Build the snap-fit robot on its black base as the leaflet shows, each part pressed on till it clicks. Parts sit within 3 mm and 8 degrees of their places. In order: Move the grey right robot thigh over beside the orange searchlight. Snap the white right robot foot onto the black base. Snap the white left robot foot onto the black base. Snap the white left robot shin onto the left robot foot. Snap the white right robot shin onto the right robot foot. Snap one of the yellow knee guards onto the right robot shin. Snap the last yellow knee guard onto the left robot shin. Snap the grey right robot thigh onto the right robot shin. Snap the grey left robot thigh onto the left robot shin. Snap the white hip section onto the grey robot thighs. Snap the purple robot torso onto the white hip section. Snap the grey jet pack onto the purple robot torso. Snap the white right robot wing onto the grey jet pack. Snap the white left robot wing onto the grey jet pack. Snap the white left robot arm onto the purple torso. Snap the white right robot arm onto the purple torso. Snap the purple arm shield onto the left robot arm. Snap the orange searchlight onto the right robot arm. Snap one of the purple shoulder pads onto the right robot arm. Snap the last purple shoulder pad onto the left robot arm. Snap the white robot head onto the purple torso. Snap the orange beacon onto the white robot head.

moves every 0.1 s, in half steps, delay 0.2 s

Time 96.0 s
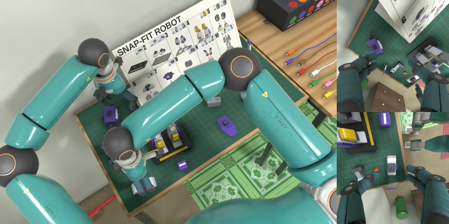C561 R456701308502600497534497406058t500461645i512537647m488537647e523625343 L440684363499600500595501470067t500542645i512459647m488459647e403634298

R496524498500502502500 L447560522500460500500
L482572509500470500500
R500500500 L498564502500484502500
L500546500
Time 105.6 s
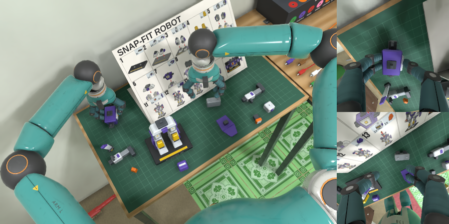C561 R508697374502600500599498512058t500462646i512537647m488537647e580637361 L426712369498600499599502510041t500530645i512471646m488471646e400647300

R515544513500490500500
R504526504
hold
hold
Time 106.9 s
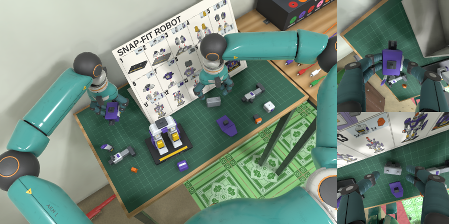C561 R514707379502600501596498529058t500462646i512537647m488537647e586644361 L433697364498600499600502493041t500530645i512471646m488471646e400641298

L564438457500564500500
L564440457500566500500e512470499
L566438457498566498500e514468499
L568438457498562500500
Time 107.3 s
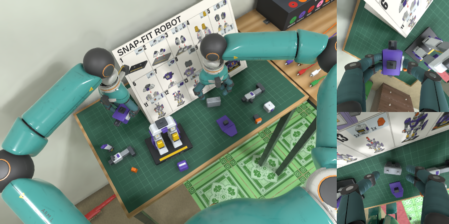C561 R514707379502600501596498529058t500462646i512537647m488537647e586644361 L447683354498600501586502449041t500530645i512471646m488471646e401635296

L568442457500558500500
L564448457500550500500
L556458461500538500500
L539486474500522500500
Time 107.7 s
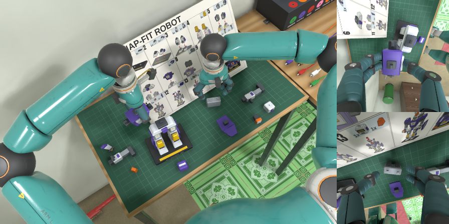C561 R514707379502600501596498529058t500462646i512537647m488537647e586644361 L462670345499600501554502416041t500530645i512471646m488471646e405628297

L521510487
L508514496498500498500
L502506500
hold
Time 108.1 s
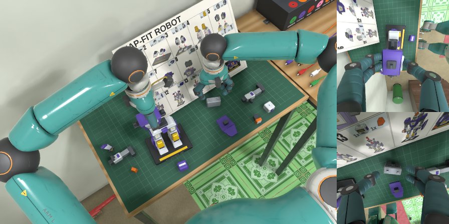C561 R514707379502600501596498529058t500462646i512537647m488537647e586644361 L469668340499600502542502409041t500530645i512471646m488471646e408626299

hold
hold
L510502506
L523504511
L527504513
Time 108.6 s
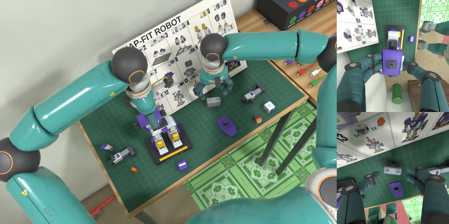C561 R514707379502600501596498529058t500462646i512537647m488537647e586644361 L469669340500600501542501409041t500530645i512471646m488471646e408627299

L523504511498498500500
L516506507e514492507
L510508504e508498506
L504508502e502504504
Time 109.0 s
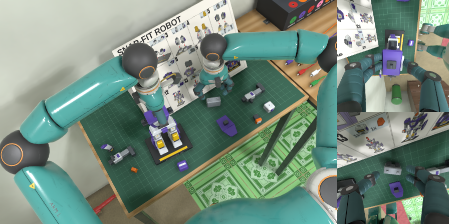C561 R514707379502600501596498529058t500462646i512537647m488537647e586644361 L474670342500600500543500410041t500530645i512471646m488471646e412627303

L500512502e500504502
L500512500
L500510500
L500506500
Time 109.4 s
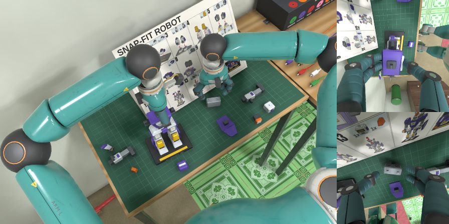C561 R514707379502600501596498529058t500462646i512537647m488537647e586644361 L475672343500600500543500410041t500530645i512471646m488471646e413627303

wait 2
Lt500495499i500504500m500504500
Lt500501500i500501500m500500501
L500500500t500502500i500498500m500498500
Lt500503500i500497500m500497500
Lt500503500i500496500m500496500
L500496500m500497500
L500486500t500502500
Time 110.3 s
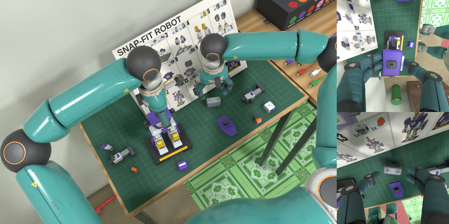C561 R514707379502600501596498529058t500462646i512537647m488537647e586644361 L475673343500600500543500410045t500532645i512470647m488470647e413627303

L500474500
L500468500t500501500i500499500m500499500
L500470498
L507480484
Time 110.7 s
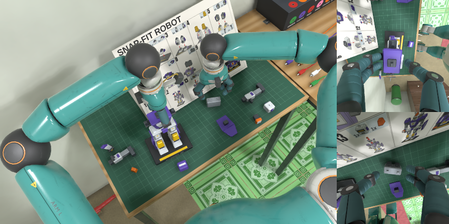C561 R514707379502600501596498529058t500462646i512537647m488537647e586644361 L475670343500600500543500410050t500534645i512467647m488467647e413626303

L513490469
L512500465498500500500
L511508471
L509522482
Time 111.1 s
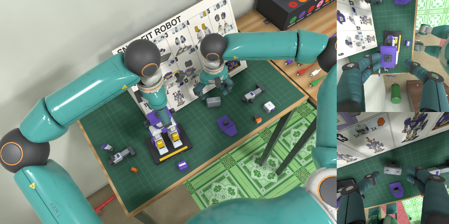C561 R514707379502600501596498529058t500462646i512537647m488537647e586644361 L477665339500600500543500410051t500535645i512467647m488466647e414624302

L505532488
L504530492
L504532494
L502532496494502498500i500500501
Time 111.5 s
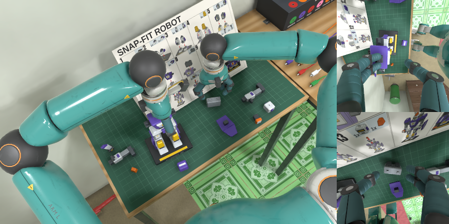C561 R514707379502600501596498529058t500462646i512537647m488537647e586644361 L478668335499600501543501410051t500535645i512466646m488466646e413624302

L502532496
Li500502502m500503502
hold
Li500503502m500504502
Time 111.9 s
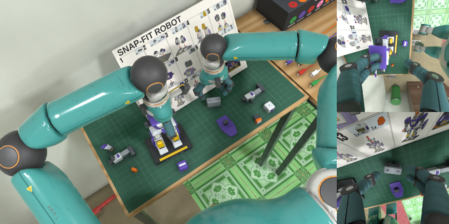C561 R514707379502600501596498529058t500462646i512537647m488537647e586644361 L479668334499600503543504410054t500535645i512464645m488463645e412624301

Li500504502m500505502
R500502502 L500528500
R500514502500500498500 L500514500i500505502m500506502e500504502
R500526502e492504502 L500500500m500506502
R498532502 L500488500m500506502
